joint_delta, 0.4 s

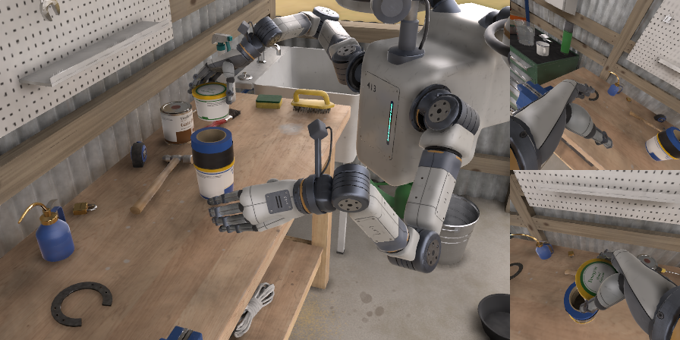R joints 69 109 -53 137 -111 62 -81, 391 -337 288, 45 34 -83, 65 -76 4, 96, tips 13 -4 125, 21 112 120, 3 107 124, -13 108 120, -28 103 103. L joints 37 26 11 104 69 -88 41, 504 160 295, 6 -86 -51, -100 -5 -3, 96, tips 15 12 123, 21 -106 124, 4 -106 125, -13 -107 122, -28 -104 102. Torso joints 643. Camera 777 894 817, -32 -80 -51, -92 40 -4

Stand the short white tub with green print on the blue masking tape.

R466426493498453480502487t501533501i498480505m501488502r502495502l500500499 L499500501501501500500500
